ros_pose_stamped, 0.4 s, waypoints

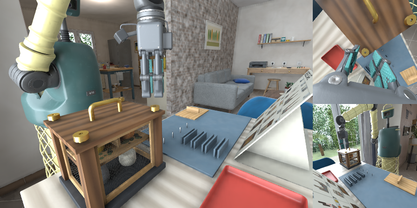R 769 -220 254, 0 -1 -100, -42 91 -1, 40. Base. Camera 970 -546 328, -49 82 -29, 86 50 -3
pose: {position: {x: 0.7687, y: -0.2204, z: 0.2542}, orientation: {x: 0.216, y: -0.976, z: 0.003, w: 0.000}}
gripper: {position: 0.0398}
base: {forward: 0.0000, left: 0.0000, turn_left: 0.000}

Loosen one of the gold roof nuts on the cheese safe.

pose: {position: {x: 0.7700, y: -0.2186, z: 0.2113}, orientation: {x: 0.218, y: -0.976, z: 0.002, w: 0.000}}
